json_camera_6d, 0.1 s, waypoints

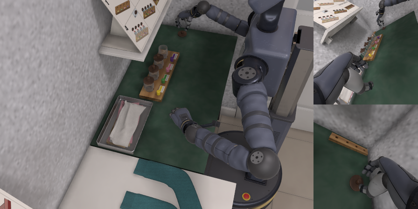R 154 -460 2011, -3 56 83, -79 -52 32, 30, tips 15 25 124, 23 69 125, 7 69 125, -10 40 66, -21 39 59. L 112 74 1477, -6 32 95, 31 91 -29, 40, tips 15 -19 124, 21 -74 125, 4 -74 126, -13 -75 122, -28 -77 110. Base. Camera 1372, -5 -61 -79
{"right": {"position": [0.154, -0.460, 2.011], "rotation": [-0.614, 0.641, -0.461, -0.789, -0.523, 0.322], "gripper": 0.030, "thumb": [0.015, 0.025, 0.124], "index": [0.023, 0.069, 0.125], "middle": [0.007, 0.069, 0.125], "ring": [-0.010, 0.040, 0.066], "little": [-0.021, 0.039, 0.059]}, "left": {"position": [0.112, 0.074, 1.477], "rotation": [0.950, -0.273, 0.155, 0.307, 0.908, -0.286], "gripper": 0.040, "thumb": [0.015, -0.019, 0.124], "index": [0.021, -0.074, 0.125], "middle": [0.004, -0.074, 0.126], "ring": [-0.013, -0.075, 0.122], "little": [-0.028, -0.077, 0.110]}, "base": [0.000, 0.000, 0.000]}

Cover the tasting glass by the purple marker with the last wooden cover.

{"right": {"position": [0.155, -0.455, 2.018], "rotation": [-0.614, 0.641, -0.461, -0.789, -0.523, 0.322], "gripper": 0.030, "thumb": [0.015, 0.024, 0.124], "index": [0.023, 0.069, 0.125], "middle": [0.007, 0.069, 0.125], "ring": [-0.010, 0.040, 0.065], "little": [-0.021, 0.039, 0.059]}, "left": {"position": [0.112, 0.074, 1.477], "rotation": [0.950, -0.272, 0.155, 0.307, 0.908, -0.287], "gripper": 0.040, "thumb": [0.015, -0.020, 0.124], "index": [0.021, -0.073, 0.125], "middle": [0.004, -0.074, 0.125], "ring": [-0.013, -0.075, 0.122], "little": [-0.027, -0.076, 0.109]}, "base": [0.000, 0.000, 0.001]}
